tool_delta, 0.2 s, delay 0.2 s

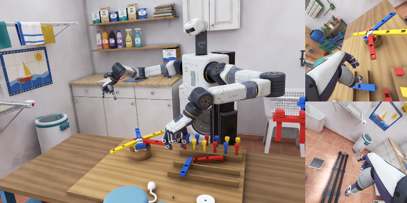R -334 419 1629, -2 100 -3, -80 0 59, 72, tips 16 -12 123, 15 105 123, 6 43 75, -10 40 66, -22 39 59. L 61 454 905, 0 100 0, 100 0 6, 33, tips 15 -23 124, 23 -71 125, 7 -71 125, -10 -40 66, -22 -39 60. Base. Camera 570, -2 28 96, 100 8 0

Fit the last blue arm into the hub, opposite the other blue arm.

R500500500500500500499t500500500i500500500m500500500r500500500l500500499 L465530523500500548501t500500500i500499500m500500500r500500500l500500500 B500500500
